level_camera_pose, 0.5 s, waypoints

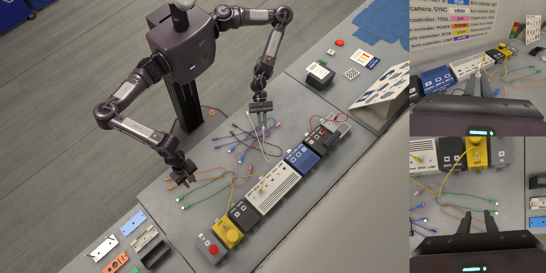R -192 1226 405, 17 97 -18, -74 0 -67, 30. L 158 1232 680, 6 41 -91, -100 0 -6, 12. Base. Camera 1438, -9 88 46, 99 10 0
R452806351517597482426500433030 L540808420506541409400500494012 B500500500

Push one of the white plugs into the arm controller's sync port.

R452806351516597482425500433030 L546823392540541418410501457000
